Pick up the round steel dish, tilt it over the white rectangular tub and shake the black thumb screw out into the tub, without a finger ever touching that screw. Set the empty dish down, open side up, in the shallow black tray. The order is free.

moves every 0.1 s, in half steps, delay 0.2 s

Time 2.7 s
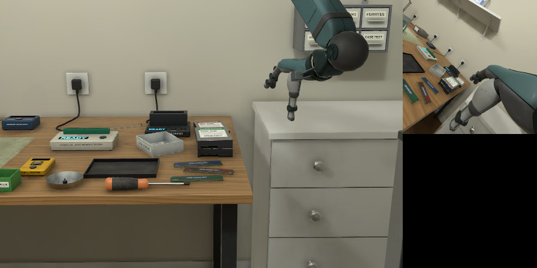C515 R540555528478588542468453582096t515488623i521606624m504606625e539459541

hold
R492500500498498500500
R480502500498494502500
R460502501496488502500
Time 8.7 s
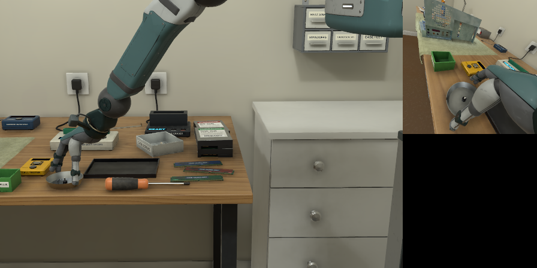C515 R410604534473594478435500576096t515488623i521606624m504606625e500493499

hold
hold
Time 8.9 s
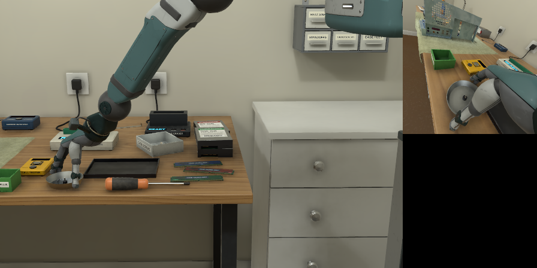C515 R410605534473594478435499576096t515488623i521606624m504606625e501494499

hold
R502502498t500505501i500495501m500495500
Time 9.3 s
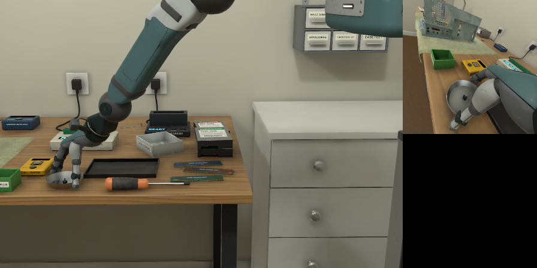C515 R410605534473594478435499576096t515489623i521604625m505606625e501494499

Rt500507500i500494500m499494500
Rm499494500
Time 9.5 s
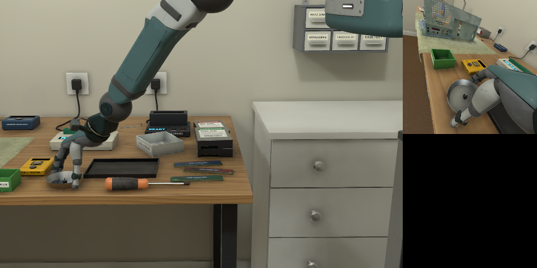C515 R410605534473594478435499576094t515493624i521600625m505603625e500493500

Rt500501501i500501500m500493501
Rm500493501
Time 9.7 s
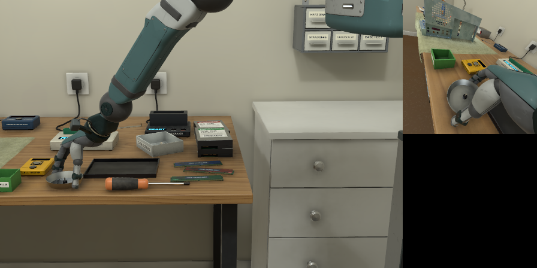C515 R410605534473594478435499576090t515495624i521598625m505601624e500493499

R500502496
Rt500499500m499494500
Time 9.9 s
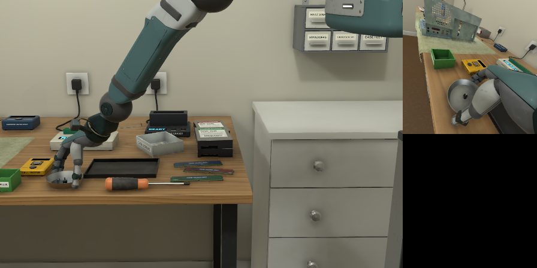C515 R410605534473594478435499576091t515493624i521600625m505599625e500493500

hold
Rm499494500
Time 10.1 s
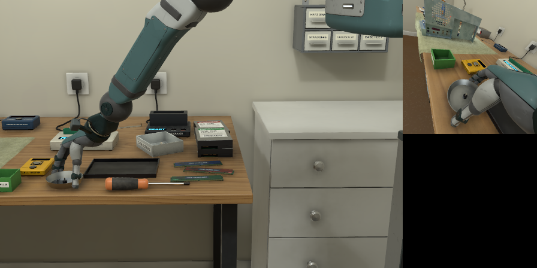C515 R410605534473594478435499576091t515493624i521600625m505596625e500493500

Rm500494501
R500500498
R498496500m500494501
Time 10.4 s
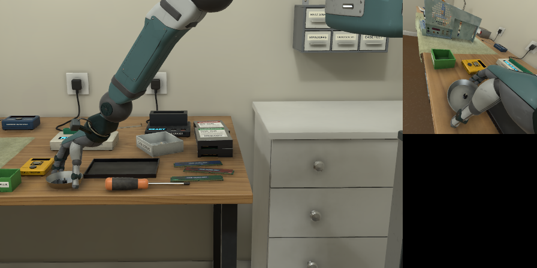C515 R410605533473594478435499576090t515492624i521600625m504594625e500493499

R498486498t500503501i500498501m499499500
R500470498t500509502i500494501m499499500
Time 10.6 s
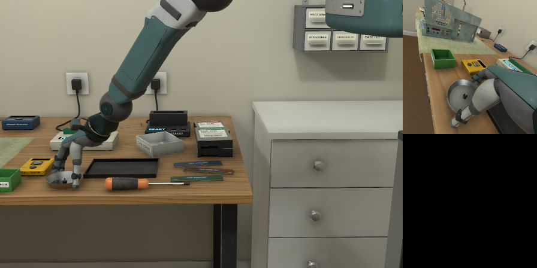C515 R410605534473594478435499576090t515491624i521600625m505592625e500493500

R504452502498502500500t500515503i500491502m500498500
R508444508t500514503i500491501m500496500
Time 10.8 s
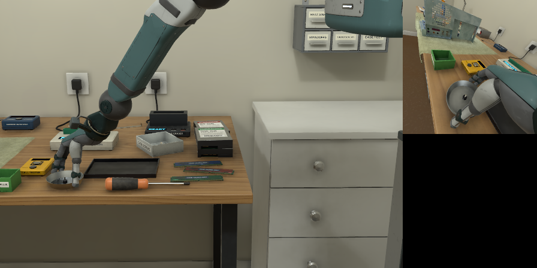C515 R410602533473594478435499576086t515494625i521598626m504592625e499489500

R510444514500502500500t500510501i500494500m500496499
R512450516500502498500i500496500m500497500
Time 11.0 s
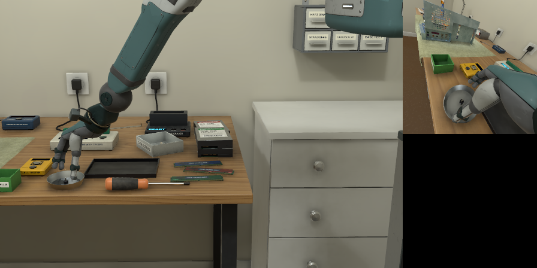C515 R411596534473594478436500577072t515504627i521591627m504590626e498481501

R510462514t500490497i500503498m500495500
R508478508500502500500t500489497i500503498m500495500
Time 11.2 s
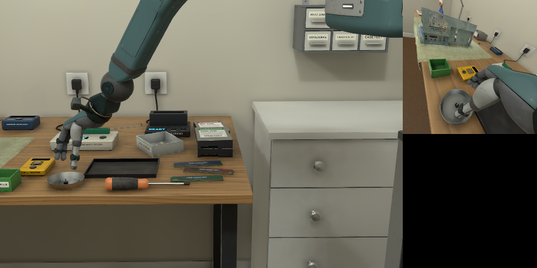C515 R412591536473594479437499578064t515509627i521588627m504588625e497475503

R504492504t500492498i500502499m500495500
Rt500500499i500496500m500495500
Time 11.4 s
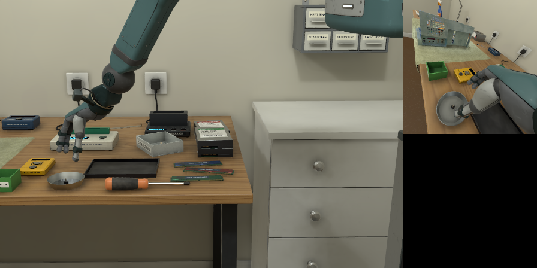C515 R413589537473594479437500578071t515501625i521590626m504585625e497471503

Rt500503499i500494500m500495500
R500500500t500503500i500496500m500495500
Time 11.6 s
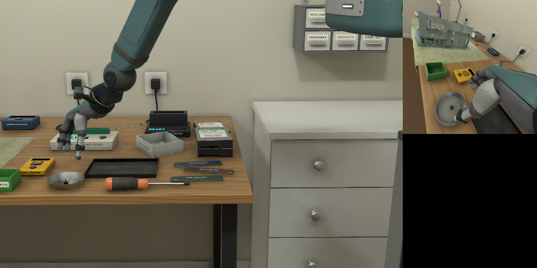C515 R413588537472594479438499578071t515499625i521590625m504582625e497471503

Rt500505500i500495500m500495500
Rt500506500i500495500m500495500
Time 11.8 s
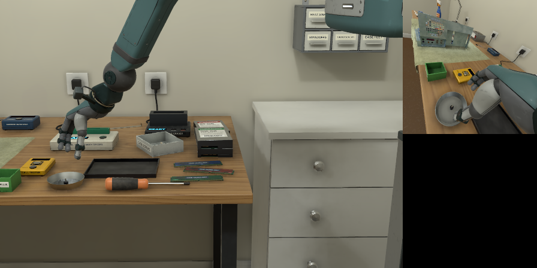C515 R413588537473594479438499578065t515502624i521586625m504579625e497471503

Rt500505500i500495500m500495500
Rt500505500i500495500m500495500
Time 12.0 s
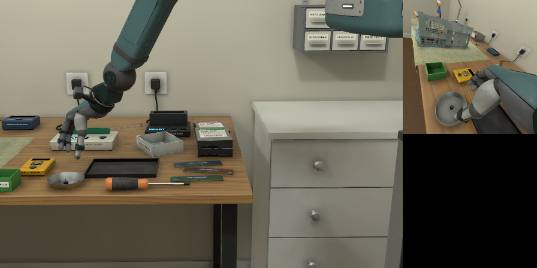C515 R413588537473594479438499578059t515505624i521583625m504576625e497471503

Rt500505500i500495500m500495500
Rt500505500i500495500m500495500
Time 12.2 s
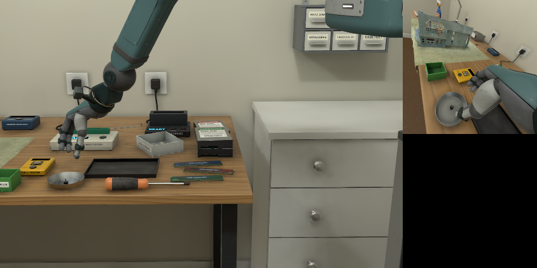C515 R413588537473594479438499578054t515508624i521580625m504573625e497471503

Rt500505500i500495500m500495500
Rt500505500i500495500m500495500
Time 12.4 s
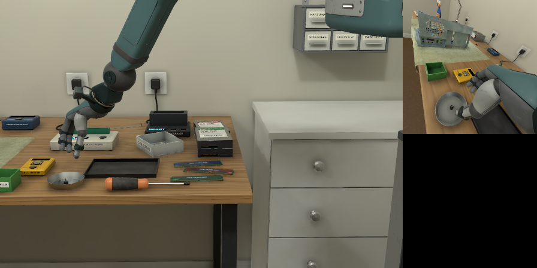C515 R413588537473594479438499578047t515511624i521577625m504570625e497471503

Rt500505500i500495500m500495500
Rt500505500i500495500m500495500
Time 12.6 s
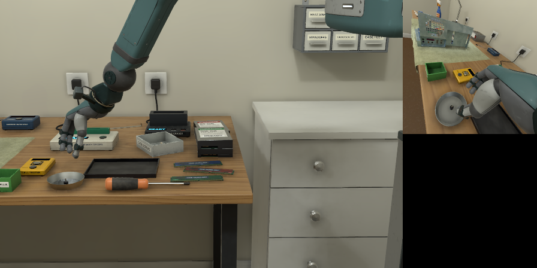C515 R413588537473594479438499578042t515513624i521574625m504566625e497471503

Rt500505500i500495500m500495500
Rt500505500i500495500m500495500
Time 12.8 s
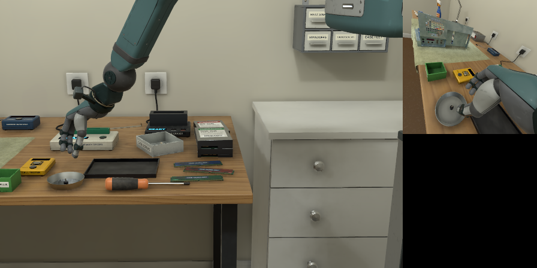C515 R413588537473594479438499578036t515516624i521571625m504563625e497471503

Rt500506500i500495500m500495500
Rt500506500i500495500m500495500
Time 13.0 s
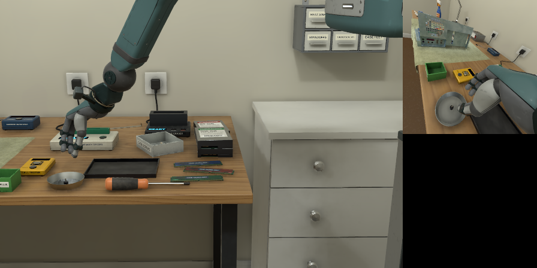C515 R413588537473594479438499578030t515519624i521568625m504560625e497471503

Rt500506500i500495500m500495500
Rt500506500i500494500m500495500
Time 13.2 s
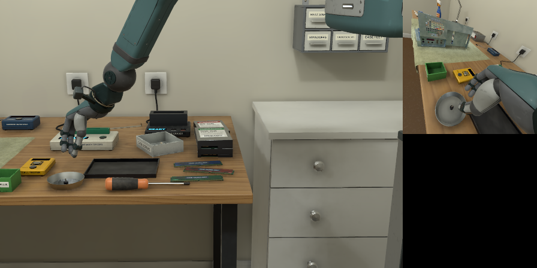C515 R413588537473594479438499578023t515523624i521565626m504557625e497471503

Rt500506500i500494500m500495500
Rt500506500i500494500m500496500
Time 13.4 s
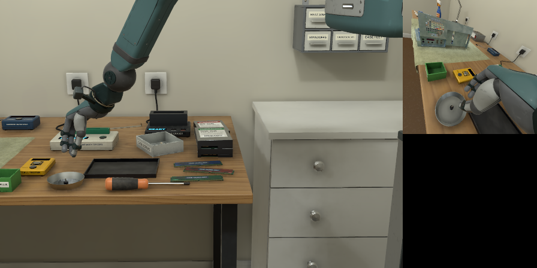C515 R413588537473594479438499578017t515526625i521562626m504554625e497471503

Rt500506500i500494500
Rt500506500i500494500
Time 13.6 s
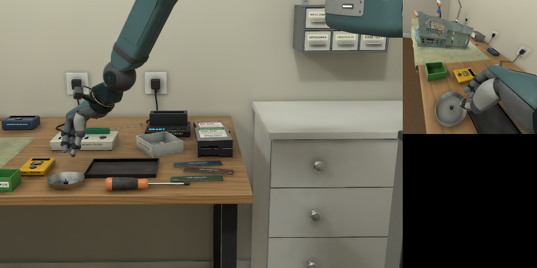C515 R413588537473594479438499578010t515530625i521558626m504552626e497471503

Rt500506500i500494500
Rt500497500i500506500m500513500
